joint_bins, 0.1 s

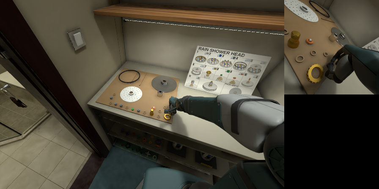R joints -14 -1 137 6 0, 463 117 12, 1 0 -100, 97 25 1, 4, tips 18 32 105, 18 60 107, 6 43 71. Torso joints 478. Base. Camera 18 193 581, 68 17 -72, 24 -97 0

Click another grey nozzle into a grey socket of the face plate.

128 128 128 128 128 0 128 128 128 128 128 128 128 128 128 128 128 128 128
